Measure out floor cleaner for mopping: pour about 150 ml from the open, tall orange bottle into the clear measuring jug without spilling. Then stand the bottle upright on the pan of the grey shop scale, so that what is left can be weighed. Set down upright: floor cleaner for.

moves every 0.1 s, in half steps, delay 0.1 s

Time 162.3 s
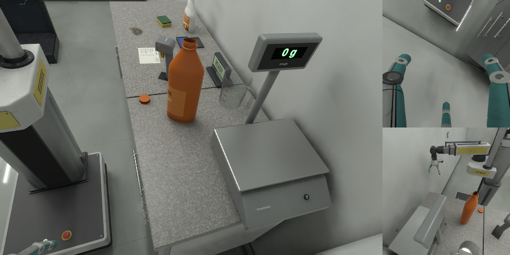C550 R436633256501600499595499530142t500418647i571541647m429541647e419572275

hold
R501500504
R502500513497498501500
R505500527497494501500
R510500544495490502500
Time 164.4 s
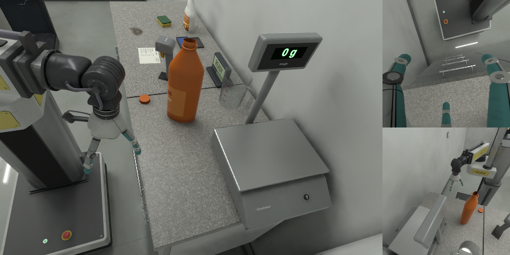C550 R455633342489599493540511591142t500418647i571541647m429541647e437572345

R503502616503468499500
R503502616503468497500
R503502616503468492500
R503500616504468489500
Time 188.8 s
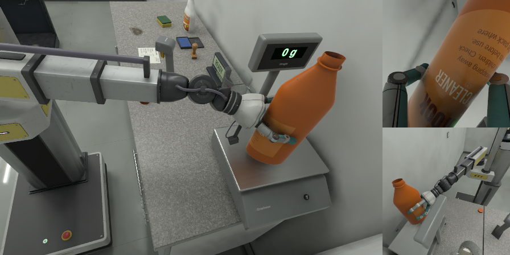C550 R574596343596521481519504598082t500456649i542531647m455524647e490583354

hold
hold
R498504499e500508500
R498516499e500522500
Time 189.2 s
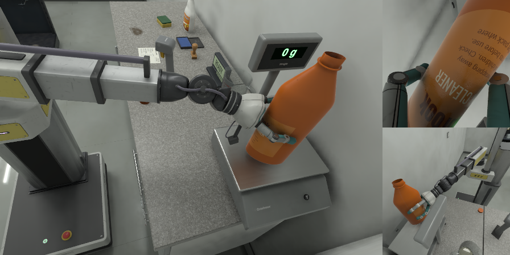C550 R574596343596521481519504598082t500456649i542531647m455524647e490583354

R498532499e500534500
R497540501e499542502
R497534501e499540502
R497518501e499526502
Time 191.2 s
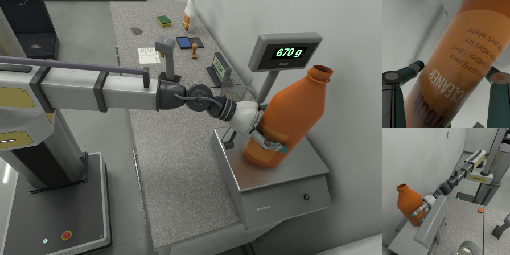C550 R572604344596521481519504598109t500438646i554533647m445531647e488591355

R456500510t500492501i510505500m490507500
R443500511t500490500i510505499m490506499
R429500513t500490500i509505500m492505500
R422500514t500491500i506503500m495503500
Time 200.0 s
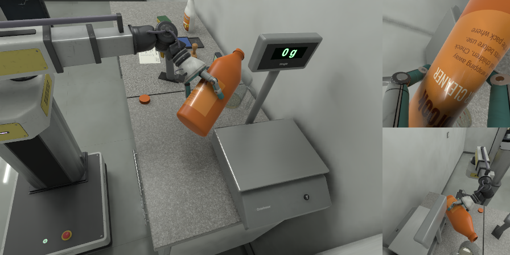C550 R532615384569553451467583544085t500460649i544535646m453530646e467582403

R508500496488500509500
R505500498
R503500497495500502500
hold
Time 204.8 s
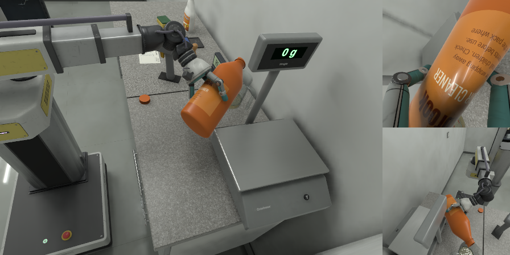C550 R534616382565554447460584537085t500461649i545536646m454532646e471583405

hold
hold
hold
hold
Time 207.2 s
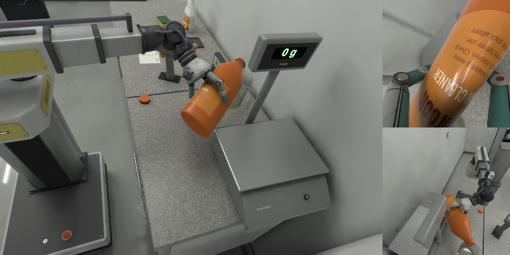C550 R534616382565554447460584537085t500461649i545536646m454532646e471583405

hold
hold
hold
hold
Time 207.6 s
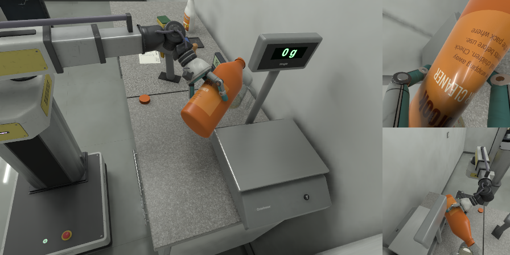C550 R534616382565554447460584537085t500461649i545536646m454532646e471583405

hold
hold
hold
hold
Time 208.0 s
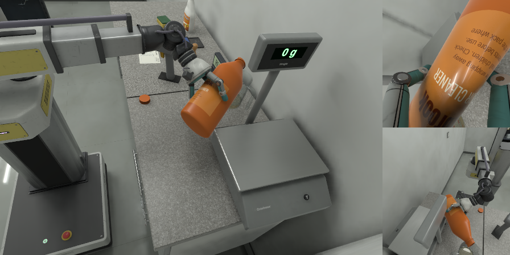C550 R534616382565554447460584537085t500461649i545536646m454532646e471583405

hold
hold
hold
hold
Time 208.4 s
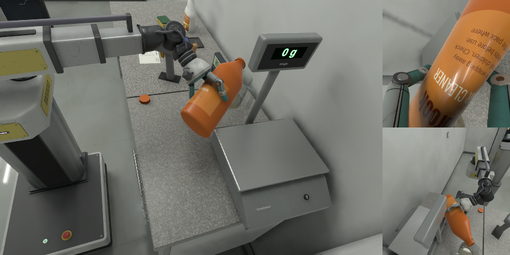C550 R534616382565554447460584537085t500461649i545536646m454532646e471583405

hold
hold
hold
hold
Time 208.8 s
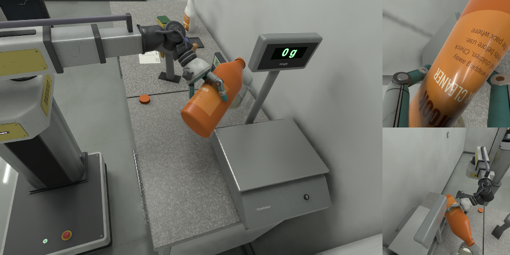C550 R534616382565554447460584537085t500461649i545536646m454532646e471583405

hold
hold
R499500502503500499500
R499500504508500496500
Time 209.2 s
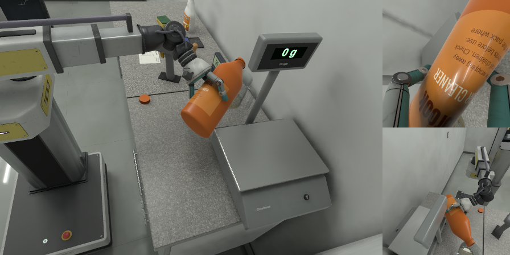C550 R534616383565554447460584537085t500461649i545536646m454532646e471583405

R491498507512500490500
R482494508518502485500
R470490506522502480500
R463486502525502477500
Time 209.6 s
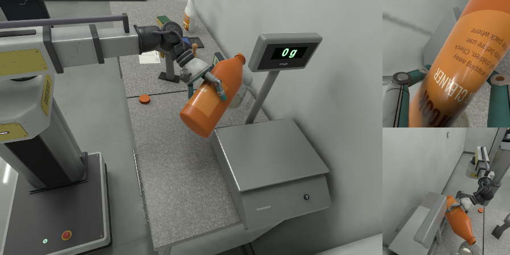C550 R532616384569554452468582546085t500461649i545536646m454532646e465583402

R457482489527502473500
R456478475525500473500
R453476460523498472500
R453472447521496471500
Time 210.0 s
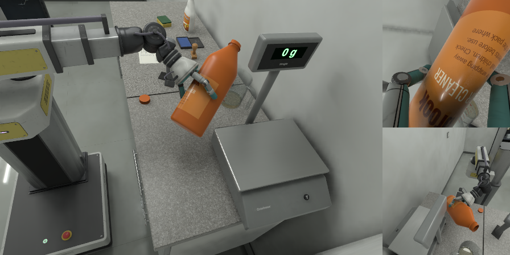C550 R524612381579548462483577562085t500461649i544536646m454531646e450582393

R457466431521496471500
R467460422521496471500
R483460417521496471500
R506460419522498474500
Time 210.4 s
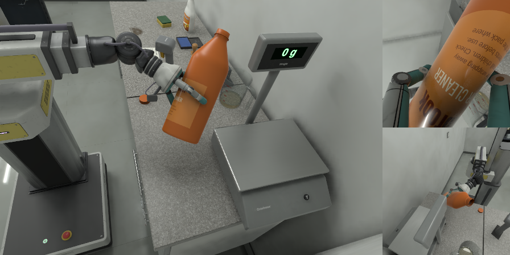C550 R517604367589536471497567574085t500461649i545536646m454531646e437583376

R537466426523500477500
R563472438527502478500
R583480452528506480500
R593486461529506485500
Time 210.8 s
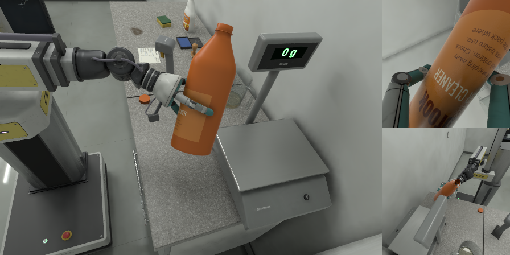C550 R525598353594525477508551586085t500461649i545536646m454531646e445582363

R598490470530506487500
R599492474531508490500
R600496481531508492500
R601498486530506494500
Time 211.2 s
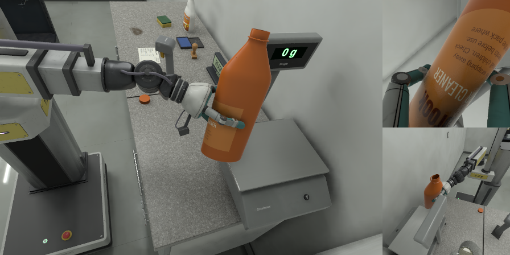C550 R546596346595521477516530594085t500461649i545535646m455531646e465582358

R596500488527506495500
R586500491525506494500
R570500494520506497500
R555500496516504497500
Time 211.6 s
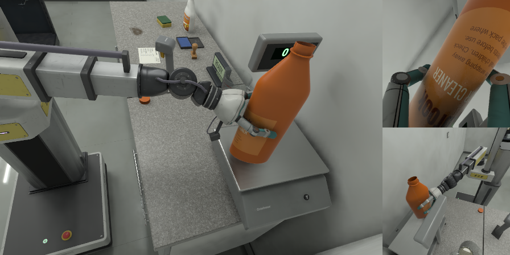C550 R566596344595522477521510597085t500460649i546534646m455531646e484582356

R534500500511502498500
R519498500507502498500
R506498500
R500500500502500501500
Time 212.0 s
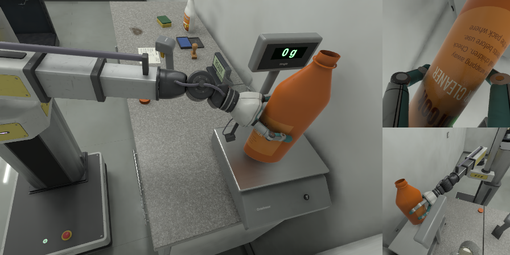C550 R573596343595522477523502597085t500460649i546534646m455531646e489582356

R497500501
hold
R497500501
R497510501e500512500
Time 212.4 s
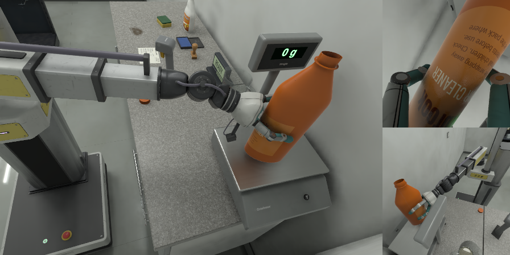C550 R573596343595522477523501597085t500460649i546533646m455531646e489582356

R498524499e500528500
R498536499e500538500
R498534499e500538500
R497522501e499526502
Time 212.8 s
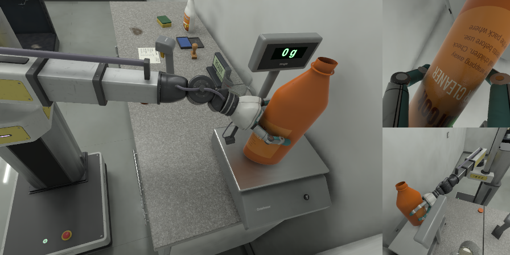C550 R573601343595522477523501597085t500460649i546533646m455531646e489589356

Re500512500
hold
hold
hold
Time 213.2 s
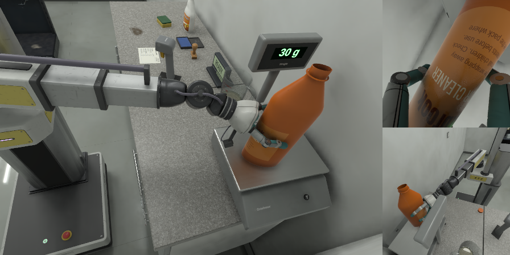C550 R573603343595522477523501597085t500460649i546533647m455530646e489590356

R499502502t500518496i493491500m508487499
Rt500505499i498497500m502496500
R501502503t500499500i501500500m499500500
R501502503i501500500
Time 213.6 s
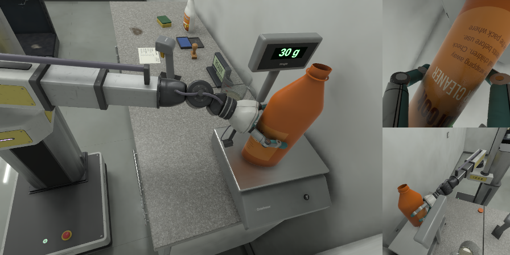C550 R573603343595522477523501597086t500458649i545534646m455531646e490590356

R501502503i502500500m499500500
R501502504t500501500m499500500
Rt500499499i504501500m497502500
R499500504t500495498i508501500m493502500
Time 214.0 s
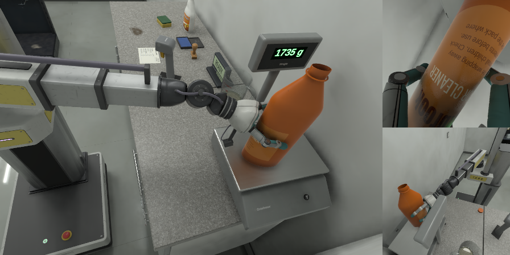C550 R573603344595522477523501597090t500455649i547534646m454531646e490590357

R493500502t500490497i512502500m490503500
R488500504t500483497i513502500m489503501
R479500505t500484498i512503500m489503500
R470500506t500487500i511504500m490504500
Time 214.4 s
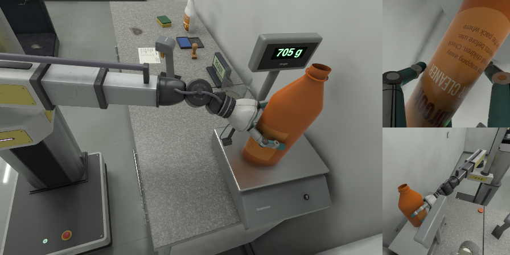C550 R572603345595522477523501597109t500445647i557536647m445534646e489590357

R457500508t500491501i510504500m490505500
R443500511t500491501m491505500
R431500515t500490500m494503500
R424500517t500490500
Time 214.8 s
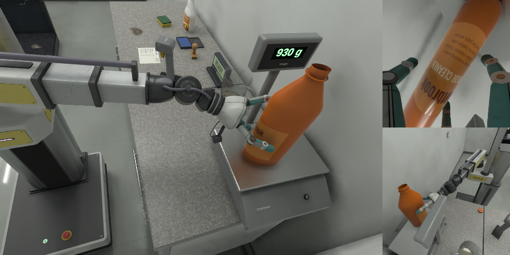C550 R562603347595522477523501597140t500428647i571541647m430541646e477590359

R426500518t500492500
R433500516t500495500
R449500511
R466500507
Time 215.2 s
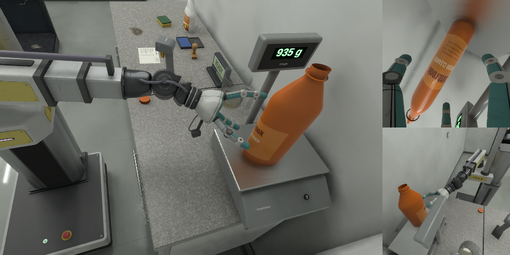C550 R547603351595522477523501597142t500418647i571541647m429541646e463590362

R482500502
R493500502
hold
hold
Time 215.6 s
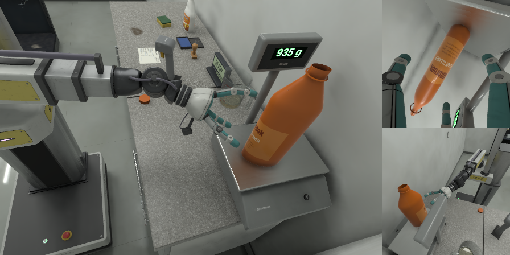C550 R544603351595522477523501597142t500418647i571541647m429541646e461590363

hold
hold
R501500498
hold
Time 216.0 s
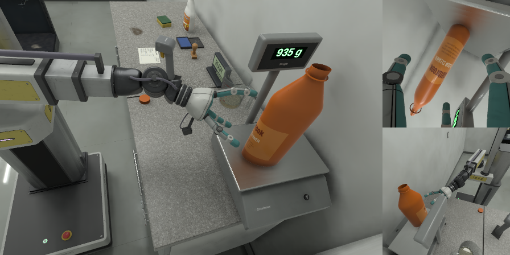C550 R544603351595522477523501597142t500418647i571541647m429541646e461590362

hold
hold
hold
hold
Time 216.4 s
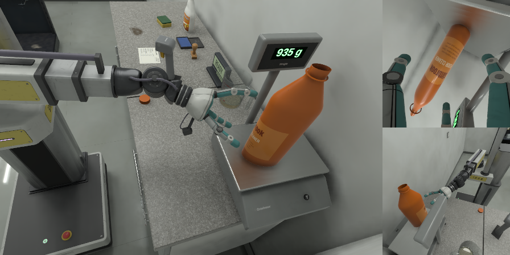C550 R544603351595522477523501597142t500418647i571541647m429541646e461590362

hold
hold
hold
hold
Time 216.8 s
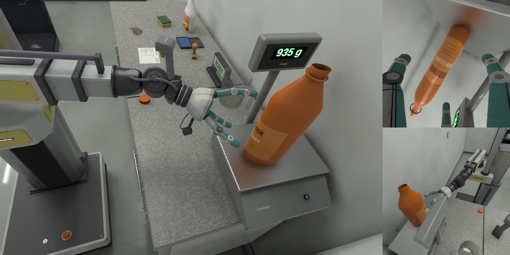C550 R544603351595522477523501597142t500418647i571541647m429541646e461590362

hold
hold
hold
hold
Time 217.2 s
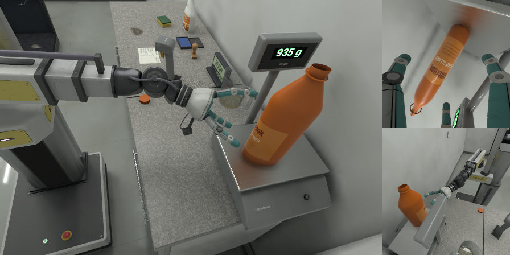C550 R544603351595522477523501597142t500418647i571541647m429541646e461590362

hold
hold
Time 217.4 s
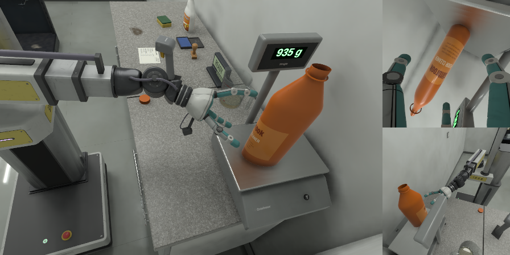C550 R544603351595522477523501597142t500418647i571541647m429541646e461590362

R500500500
done
